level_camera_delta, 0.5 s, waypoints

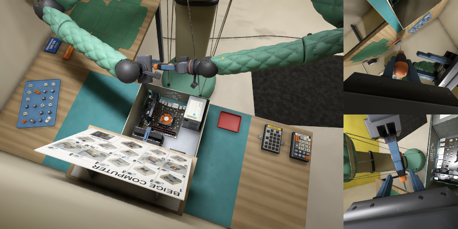R -76 828 546, 44 71 54, 1 60 -80, 46. L -35 854 567, -87 41 28, -49 -66 -56, 29. Base. Camera 1138, -1 93 36, 100 1 0

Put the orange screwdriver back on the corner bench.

R503500500 L502499500500500500471 B500500500
